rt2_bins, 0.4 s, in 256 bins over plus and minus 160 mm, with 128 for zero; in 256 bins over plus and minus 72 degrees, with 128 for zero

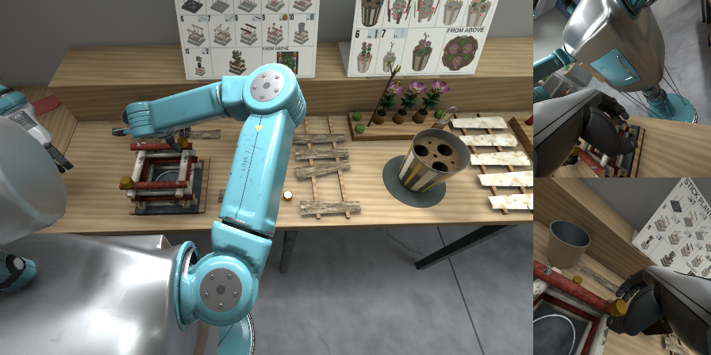R 487 -67 164, 0 1 -100, 98 -21 -1, 37, tips 15 20 124, 24 72 125, 6 72 125. L 380 198 233, 0 1 -100, 68 73 0, 36, tips 15 -22 124, 24 -72 126, 6 -72 125. Base. Camera -15 -300 787, 51 -1 -86, -3 -100 -1

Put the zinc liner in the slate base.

0 125 118 157 128 128 129 149 128 127 128 128 129 128 128 130 128 128 128 128 128 128 128 160 128 128 128 128 128 128 128 128 128 128 128 128
